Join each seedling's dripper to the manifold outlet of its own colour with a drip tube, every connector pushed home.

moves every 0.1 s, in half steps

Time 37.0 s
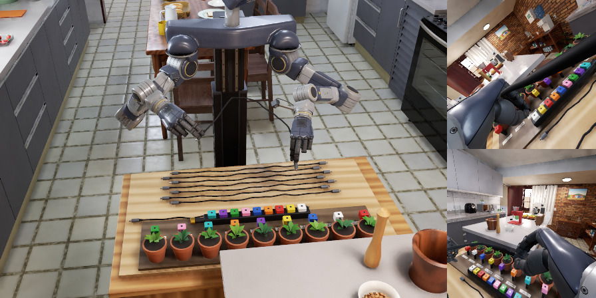C535 R478700557570570484521459411007t515536624i523558625m506558625r490543556l478542550e407728639 L559728567493593463518537591000t515465625i523455624m506446626r490459560l479460555e623721657

R503598507523500491500 L513412495479496503500e506478495
R510598507523500491500 L509412494481496504500e504476491
R519600508522500493500 L502412494481496504500e501474484
R523600509523500494500 L493412493479496503500e495472475
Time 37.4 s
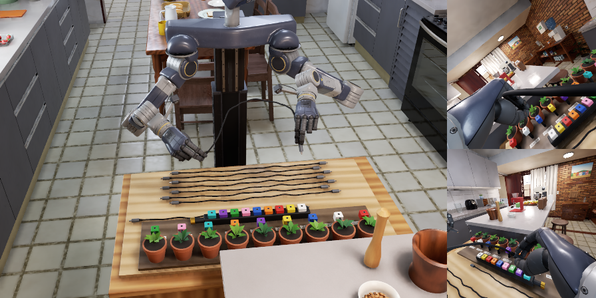C535 R480719558574567495519472406007t515536624i523558625m506558625r490543556l478542550e411739645 L561711565493587451514549586000t515465625i523455624m506446626r490459560l479460555e624715656

R525598510523500494500 L486412493479496503500e491470470
R529596510522500493500 L481412492479496503500e490470469
R535592509519500494500 L480414491481496504500e485468465
R544588510515500496500 L477416491481496504500e481464463
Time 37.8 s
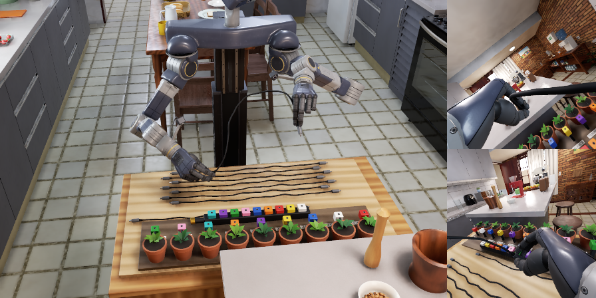C535 R487743560578562507518489402007t515536624i523558625m506558625r490543556l478542550e417747649 L558689562492577437510563577000t515465625i523455624m506446626r490459560l479460555e622708649

R551586513512500496500 L471418493483496503500e480460462
R557584512511502495500 L465418491486498503500e472450459
R557580512509502497500 L459420489487498501500e470450458
R548574511508500498500e525520505 L455422491490498500500e464448456
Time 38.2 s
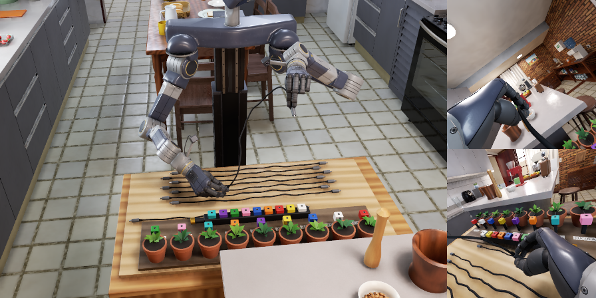C535 R499762563580559512517497402007t515536624i523558625m506558625r490543556l478542550e424753653 L550671559493570429508572569000t515465625i522455624m506446626r490459560l479460555e616698640

R535564509507500497500e521512505 L453424490492498502500e459448460
R522546507 L456426490492498502500e460448466
R508534506 L461438493492498502500e463458472
R503518502 L473452496
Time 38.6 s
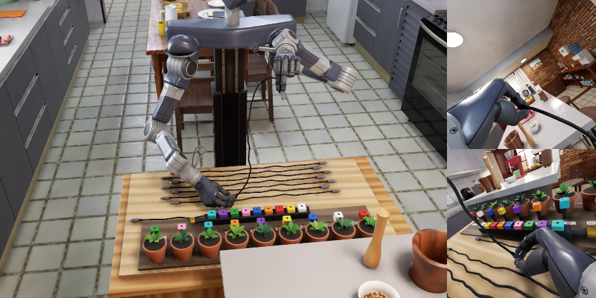C535 R504773564581557514517500402007t515536624i523558625m506558625r490543556l478542550e428756654 L541655556493566425506575565000t514465625i522455624m506446626r490459560l479460555e608687633

R502510501t501512496i500494498m499494497 L484470499496500499500
Rt500504499i500498499m500498499 L494482501497500501500
R499500502t500499500i500501500m500501500 L501488503
R496496502499500504500t500498500i499502500m500502500 L501492503
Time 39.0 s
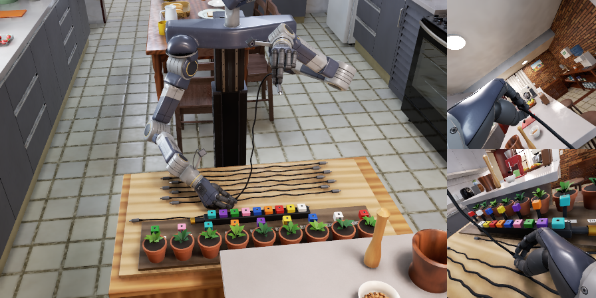C535 R505775564581557514517499402009t515534625i524559625m506558625r490543556l478542550e428756654 L539651556493564424506577564000t514464625i522455624m506446626r490459560l479460555e606684631

R496492502498498511500t500501500i499500500m500501500
R496486499495496518500t500499500i500501500m500502500
R494482498490494525500t500496500i500504500m500504500r500499502l500499501
R493480500490492529500t500492500i500508500m500507501r500496503l501498505
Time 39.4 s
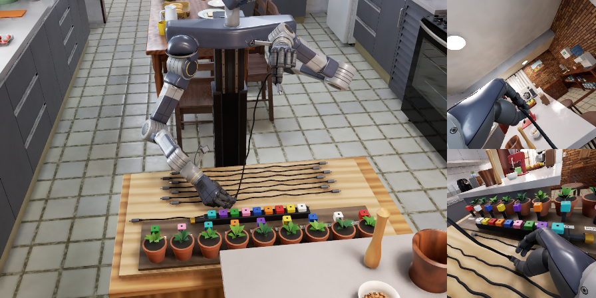C535 R503773563574566514519499402011t515534625i523560625m506560625r490543556l478542550e425754651 L539650556493564424506577564000t514464625i522455624m506446626r490459560l479460555e605683631

R493480500489492531500t500496500i500504500m500503501r500499505l500499504
R497482501487492533500t500496500i501504500m500504500r500499504l500500504
R502486501487492533500r500501505l501499504
R503490502489492531500e490468464
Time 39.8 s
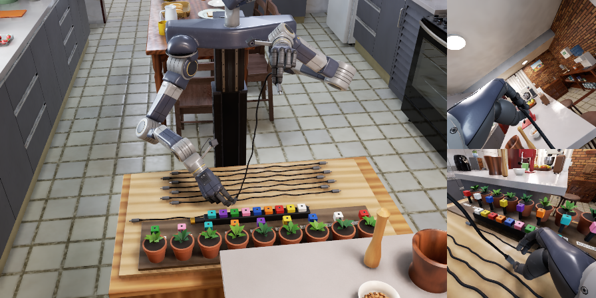C535 R502770563553584510527495404024t515527624i524567625m506566625r490541562l478540556e423748645 L539650556493564424506577564000t514464625i522455624m506446626r490459560l479460555e605684631

R503494502490492532500r500500503l501499503
R503494502490492532500
R505494503489492531500r500500502
R505494503489492531500r500499501
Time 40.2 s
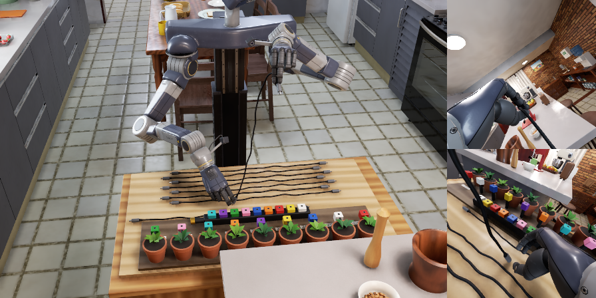C535 R501769563531595506534495406026t515527624i524567625m506567625r490541565l479539559e422742638 L539650556493564424506577564000t514464625i522455624m506446626r490459560l479460555e605683631

R507492505489492531500
R506492502489492531500
R503496502489494527500
R503496502492496519500
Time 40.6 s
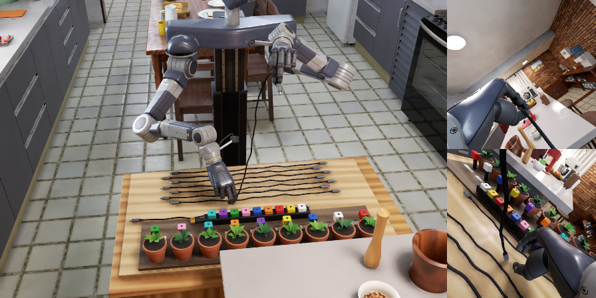C535 R502768562509600499540495408026t515526624i524567625m506567625r490540566l479539559e423737632 L539650556493564424506577564000t514464625i522455624m506446626r490459560l479460555e605683631

R502496504497496512500e504482483
R501498503498498506500
hold
hold
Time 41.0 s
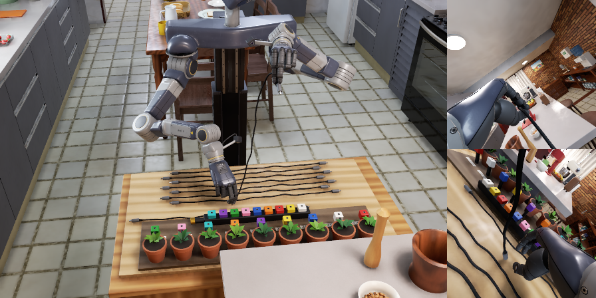C535 R502768562504600497541496409026t515526624i524567625m506567625r490540566l479539559e424735630 L539650556493564424506577564000t514464625i522455624m506446626r490459560l479460555e605683631

hold
R505500506498498503500
R514502512495498504500
R525504517491496506500
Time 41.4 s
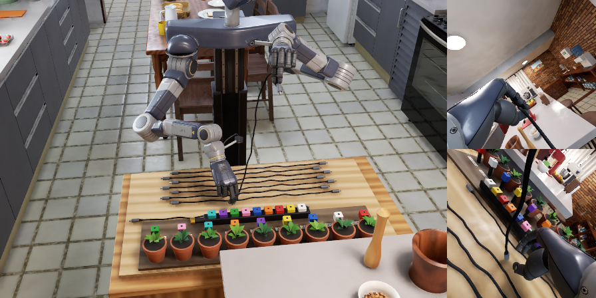C535 R503768563502600495542495410026t515526624i524567625m506567625r490540566l479539559e425735629 L539650556493564424506577564000t514464625i522455624m506446626r490459560l479460555e605683631

R531506521489494509500t500501500
R531506521490496508500t501506499i499498500m500498500r500501499l500500499
R526506518492498504500t500502500i500498500r500501500l500500501
R517504511496498502500t500504500i500498500l500500499
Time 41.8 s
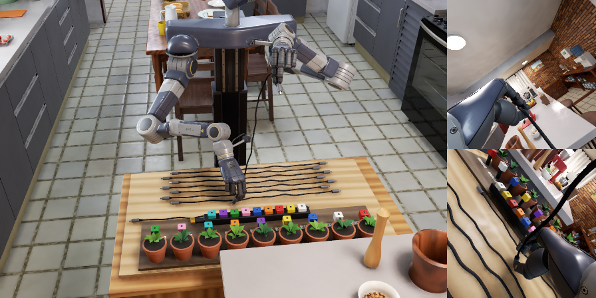C535 R509770567497599488545491411021t515530624i524566625m506566625r490541565l479539559e428737629 L539650556493564424506577564000t514464625i522455624m506446626r490459560l479460555e605683631

R510502507t500498500r500500501l500500501
hold
Rt500498500
Rt500504500i500496500m500497500
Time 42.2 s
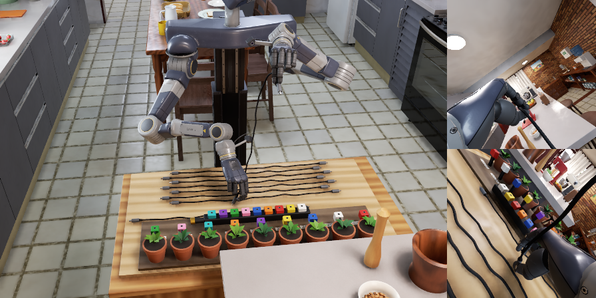C535 R511770567497599488546491412021t515529624i524565625m506565625r490541566l479539560e429737628 L539650556493564424506577564000t514464625i522455624m506446626r490459560l479460555e605683631

Ri500495500m500496500
Rt500504500i500495500m500496500
Rt500504500i500495500m500496500
Ri500495500m500496500
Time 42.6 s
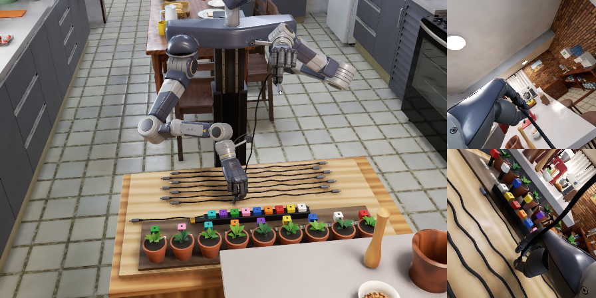C535 R511770567497599488546491412011t515533624i524559625m506560625r490541566l479539560e429737628 L539650556493564424506577564000t514464625i522455624m506446626r490459560l479460555e605683631

Rt500504500i500495500m500496500
Rt500504500i500494500m500496500
R501498503t500504500i500494500m500496500
Rt499501500i500497500m501500500
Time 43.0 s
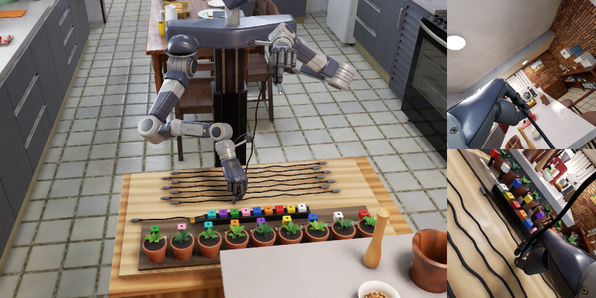C535 R511770567497599488546491412002t516537625i524552626m506556626r490541566l479539560e429737628 L539650556493564424506577564000t514464625i522455624m506446626r490459560l479460555e605683631

Rt500504499i499499499m500498499r500500499l500500499
Rt500506499i499498499m500496499r500500497l500500497
hold
Rt500504499r500500497l501500497
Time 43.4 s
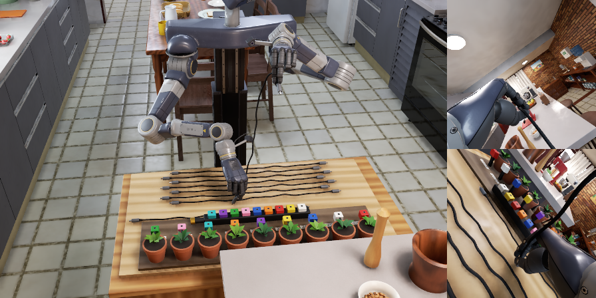C535 R511770567497599488546491412000t516539625i523551625m507556626r490541564l478539557e429737628 L539650556493564424506577564000t514464625i522455624m506446626r490459560l479460555e605683631

Rt500505498i500497499r500500497l501501498
hold
Rr499501499
hold
R499498502 L501500503
R499488502 L504506505506500499500
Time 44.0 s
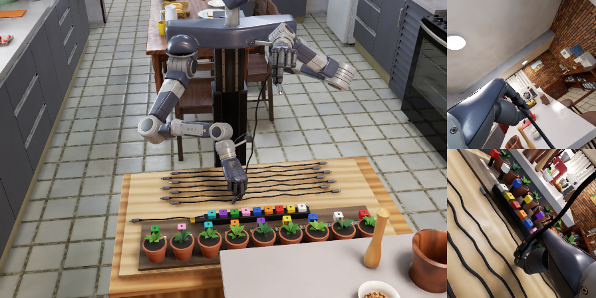C535 R511770567497599488546491412000t516538624i524549625m507555626r490541561l479540555e429737628 L539651556493565424506576564000t514464625i522455624m506446626r490459560l479460555e606684631

R496476502 L508518506511500498500
R487458501502502501500e493476486 L514534507520500499500
R472446498503506502500e485468483 L520548509528502498500
R450440492505510503500 L522556510534502496500
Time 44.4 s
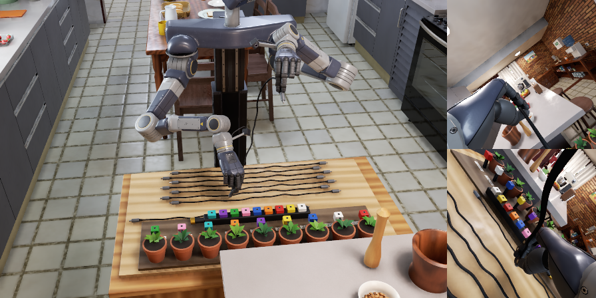C535 R506761567495599490543493410000t516539624i524549625m507556626r490541561l479540555e427733626 L543660557494577436507564576000t514464625i522455624m506446626r490459560l479460555e607684632

R432438490506512502500 L522558510535502495500
R420438486508512503500 L522558510534502496500e508506506
R415440486509514504500 L522560510534502496500e508506506
R415440486509516504500 L525562510537502496500e507504505
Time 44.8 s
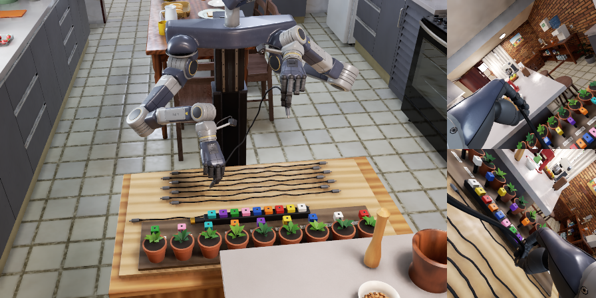C535 R489748564492600496534499406000t516539624i524549625m507556626r490541561l479540555e420726626 L548674560495591458510542590000t514464625i522455624m506446626r490459560l479460555e609686634

R417440487509516504500 L525562510537502496500
R417440487509514504500 L523560509534502496500
R414440488509514504500e470456501 L523560509534502496500
R414440488509514504500e473452501 L523562509537502496500
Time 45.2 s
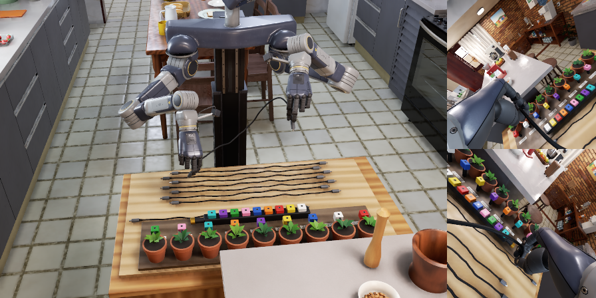C535 R470735561490599504523506403000t516539624i524549625m507556626r490541561l479540555e413718627 L553688562497599484512516598000t514464625i522455624m506446626r490459560l479460555e609688634

R415438486509516504500e478454500 L523562509535502495500
R417440487508516503500e481454499 L523562509534502496500
R417440487508514503500 L525564510534502496500
R415440486509514504500 L523562509534502496500
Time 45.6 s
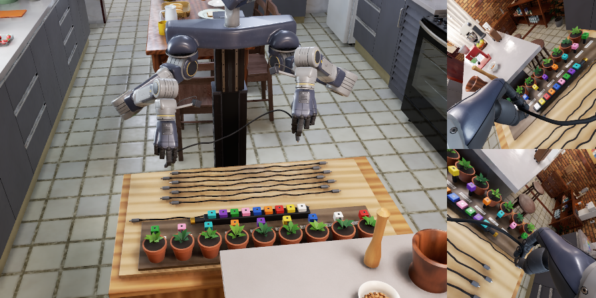C535 R452722558489599512512513402000t516539624i524549625m507556626r490541561l479540555e408708627 L559702565500599510514490598000t515464625i522455624m506446626r490459560l479460555e608691633

R419442484508514506500 L519560504532500495500
R430454472503516502500 L504552491526496498500
R442468458500518500500 L482538476514492500500
R458486440496520499500e517472482 L457522456502488501500e455490470
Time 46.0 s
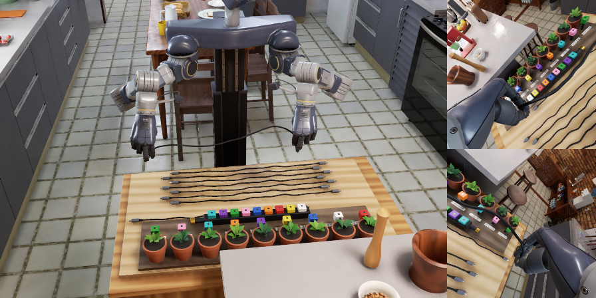C535 R438713552489598516501516401000t516539624i524549625m507556626r490541561l479540555e408699626 L559712563500597526511474596000t515464625i522455624m506446626r490459560l479460555e603693629

R470496426491520496500e525478478 L437510440494482501500
R475502420488520497500e532484474 L430504433489480502500
R477504419488520497500t500506498m499496498r500500499l500500499e540484469 L425504432488480504500
R479506420488520497500t500507498e542482470 L427504433488480504500t501491498m500505499
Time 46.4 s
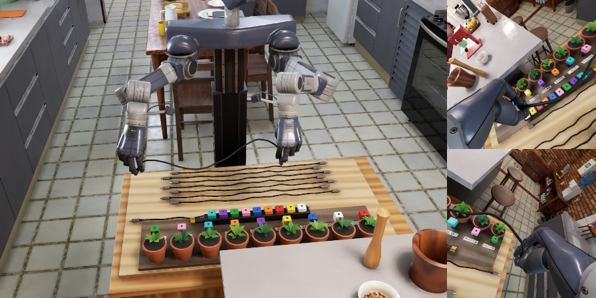C535 R431714532495599510485509402000t516539624i524549625m506555626r490541561l479540555e414695621 L542714546495598520497480598000t515464625i522455624m506446626r490459560l479460555e589689622

R484508424486520495500i499498499m500495498r500501498l500500498 L429504434488480504500i501499500m500505498
R496518435484518492500t500508498i499497499r500501498 L438506446487484505500t501490497m500506497r499499499l500500499
R513530449479512488500r500501498l500501498 L449512458489488509500t501488497i500501500m499507497r499499498
R534548468475506483500 L463520472491492513500l500499498
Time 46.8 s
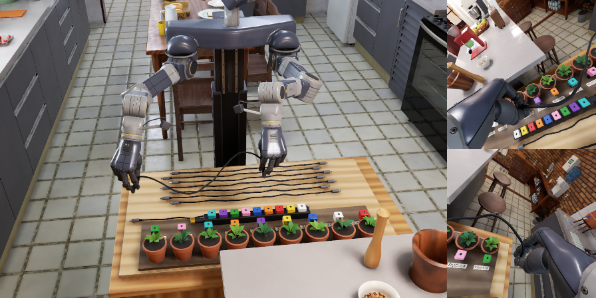C535 R432719518503600498474499403000t516539625i524549625m507555626r490542558l478541553e421694616 L528717534488599512487486598000t515463625i523455624m506446626r490458559l478460554e573688618

R548560482473502479500 L473524486490496518500r500499498
R544564492473502479500t499507498i499498499 L480526491490498518500t501490497i499501499
R536562498473500479500t499505498m499496498l501500501 L484528492492500519500
R521558502478500483500r500500501l501499501 L481528492492500519500
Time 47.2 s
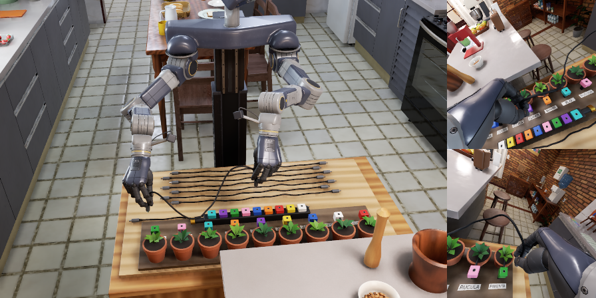C535 R440731515517597481473486405000t516539625i524549625m507555626r490542558l478541553e417712622 L524722531477597507487490599000t515463625i523454624m506446627r490458558l478459553e574694618

R508554503485500487500r500499502l501499502e492552526 L478528493495500518500
R502548504e498534518 L480526494493500517500
R501544503497500498500e503524509 L485526494494500515500
R503532502 L491518496497500512500
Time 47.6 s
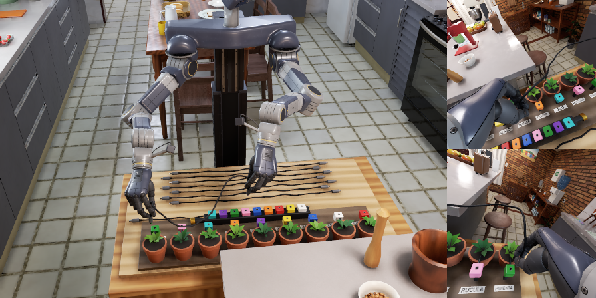C535 R441743515523594474472481406000t516538624i523549625m506555626r490541560l479540554e416721626 L518728529465593502488493599000t515463625i523453624m506446627r490458558l478459553e575701618

R502518504 L494510498497500508500
hold
hold
hold
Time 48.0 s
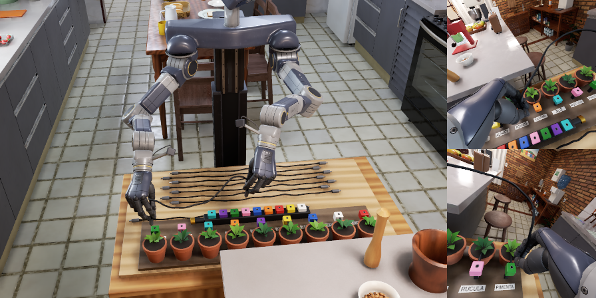C535 R441745515523594474472481406000t516538624i523549625m506555626r490541560l479540555e416723627 L517730528461592501488494599000t515463625i523453624m506446627r490458558l478459553e575702618

hold
R503498502
hold
R503498502
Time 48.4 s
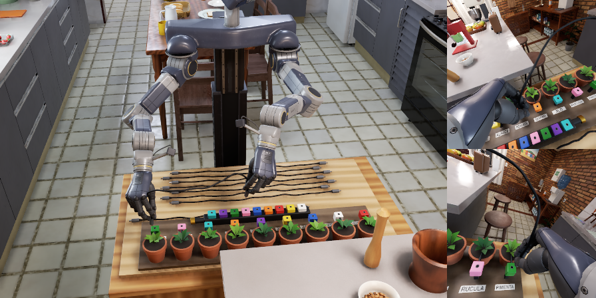C535 R441745515523594474472481406000t516539624i523549625m506555626r490541560l479540555e416723627 L517730528461592501488494599000t515463625i523453624m506446627r490458558l478459553e575702618

R505498503 L501498506
hold
hold
hold
R505498503 Lt501490497
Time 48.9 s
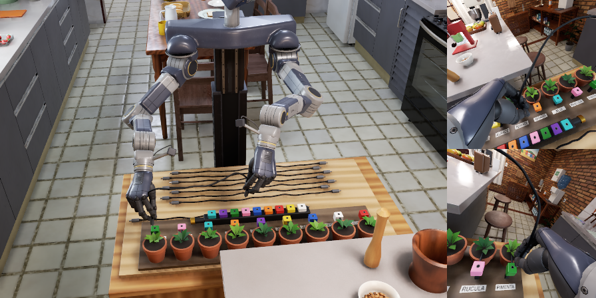C535 R442745515523594474472481406000t516539624i523549625m506555626r490541560l479540555e416723627 L517730528462592501488494599000t515462625i523453624m506446627r490458558l478459553e576703618

R508498503 Li500503499
R511502502 Lt501489497
R511504502 Li499503499
R506504502
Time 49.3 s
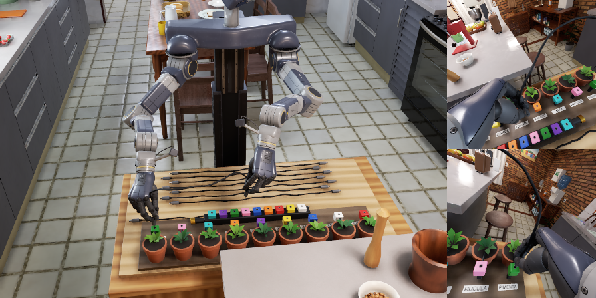C535 R443746515523594474472481406000t516539624i523549625m506555626r490541560l479540555e417723627 L517730528462592501488494599000t515462625i524453624m506446627r490458558l478459553e576703618

R503502502
R501504503 L502498504
R502504504
R501504503
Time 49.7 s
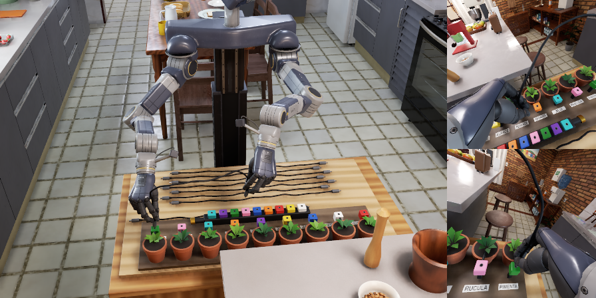C535 R443747515523594474472481406000t516539624i523549625m506555626r490541560l479540555e417724627 L517730528462592501488494599000t515462625i523453624m506446627r490458558l478459553e576703618

R501504503
R502504504
R502506504
hold
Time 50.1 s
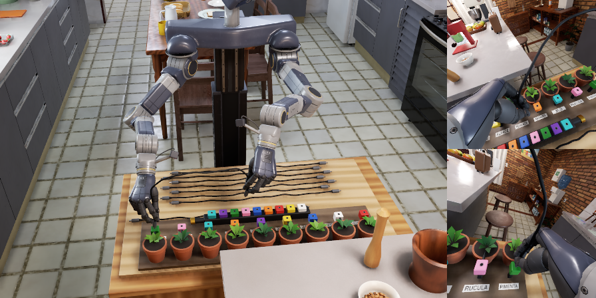C535 R443748515523594474472480406000t516539624i523549625m506555625r490541560l479540555e417724627 L517730528461592501488494599000t515462625i523453624m506446627r490458558l478459553e576703618

R501506503501500503500
R504506505504500515500t500506499
R507508507506500531500t500507498r500500499
R506510509507500536500t500507498m500495498r500501499l500501499
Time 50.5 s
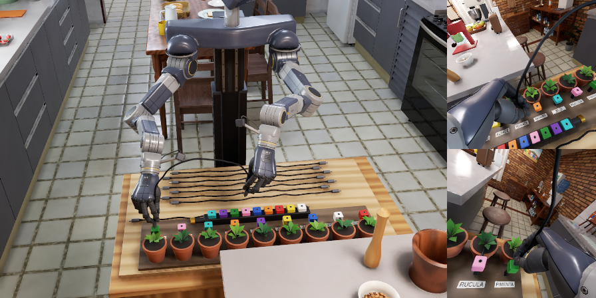C535 R444748515509597476475478406000t516540624i524549625m506556626r490541560l479540554e418723626 L517730528461592501488494599000t515462625i523453624m506446627r490458558l478459553e576703618

R506512509505500535500i499497499r500501498l500501498
R503512507504500522500t499507498
hold
R498510503502502501500r500500499
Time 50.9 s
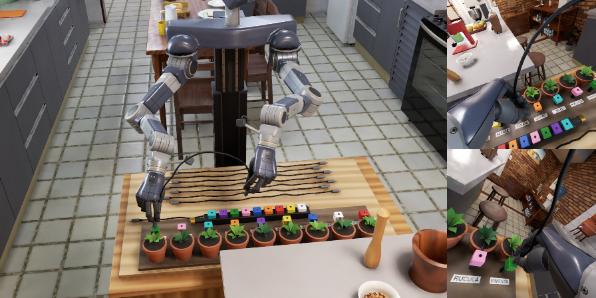C535 R444749516497597477478477405000t517540624i524550625m506556626r490542558l478541553e419721624 L518730529461592501488494599000t515462625i523453624m506446627r490458558l478459553e576703618

hold
hold
hold
hold
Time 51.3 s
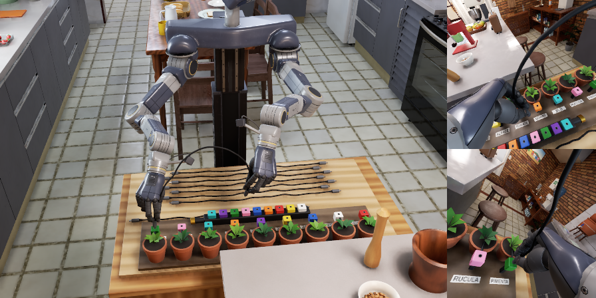C535 R444749516497597477477477405000t517540624i524550625m506556626r490542558l478541552e419721624 L518730529461592501488494599000t515462625i523453624m506446627r490458558l478459552e576703618

hold
hold
hold
hold
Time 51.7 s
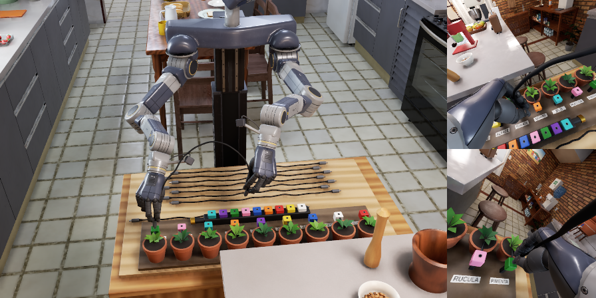C535 R444749516496597477477477405000t517540624i524550625m506556626r490542558l478541552e419721624 L518730529461592501488494599000t515462625i523453624m506446627r490458558l478459552e576703618

hold
hold
hold
hold
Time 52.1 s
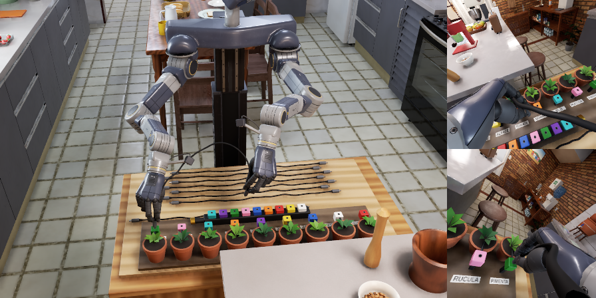C535 R444749516496597477477477405000t517540624i524550625m506556626r490542558l478541552e419721624 L518730529461592501488494599000t515462625i523453624m506446627r490458558l478459553e576703618

R498512503
R496512502t499508497i499496499m500494498r500501499l500500499
R496516502
R496522502l500501499
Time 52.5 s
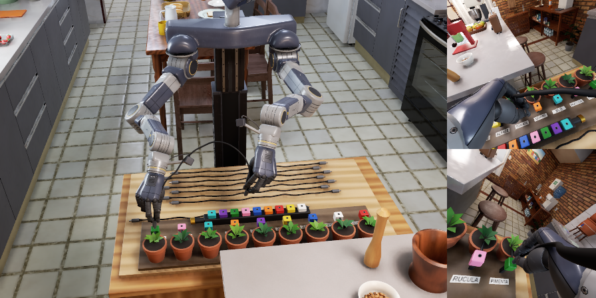C535 R444749516496597477478476405000t517540624i524549625m507556626r490543557l478541552e419721624 L518730529461592501488494599000t515462625i523453624m506446627r490458558l478459553e576703618

R498524503
R496524502t499507498i499497499e500500500
Rr500500501l501499501
hold
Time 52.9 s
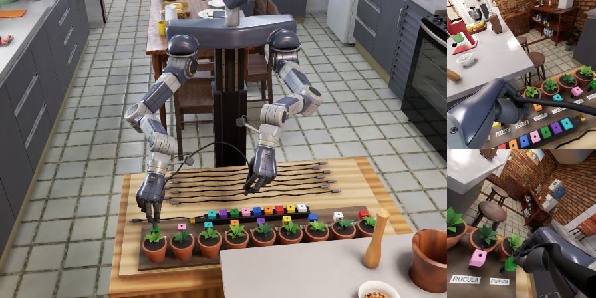C535 R444749516496597476478476406000t517540624i524549625m507556625r490543557l478541552e419721624 L518730529461592501488494599000t515462625i523453624m506446627r490458558l478459553e575703618

hold
R495524504r500499501l500500501
R495526504
R493528503
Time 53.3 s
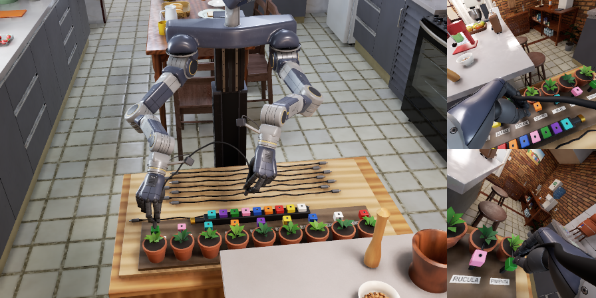C535 R444749516496597476478476406000t517540624i524549625m507556625r490542558l478541553e419721624 L518729529461592501488494599000t515462625i523453624m506446627r490458558l478459552e575703618

R493532503
R495534504
R495536504
R493536503
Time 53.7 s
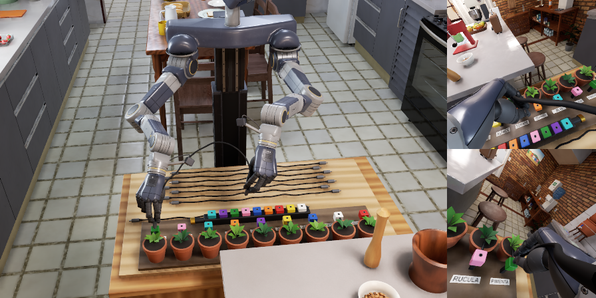C535 R444750516496597475478475406000t517540624i524549625m507556625r490542558l478541553e419721624 L518729529461592501488494599000t515462625i523453624m506446627r490458558l478459553e575702618

hold
hold
R492534502
R490536500
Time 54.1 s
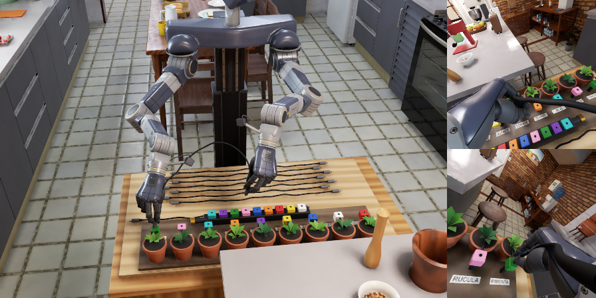C535 R444750516496597475478475406000t517540624i524549625m507556625r490542558l478541553e419721624 L518729529461592501488494599000t515462625i523453624m506446627r490458558l478459553e575703618

R490538500
R490538500
R490540500
hold
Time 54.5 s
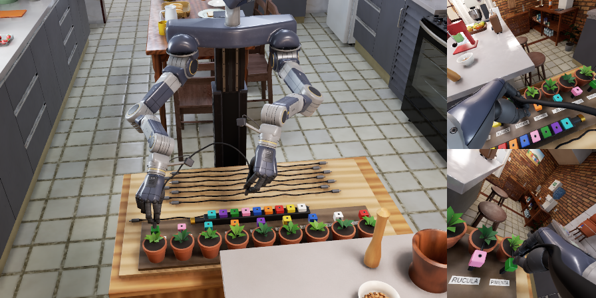C535 R444750515496597475478475406000t517541624i524550626m507556625r490542558l478541553e419721624 L518729529461592501488494599000t515462625i523453624m506446627r490458558l478459553e575703618

R491540503
hold
hold
hold
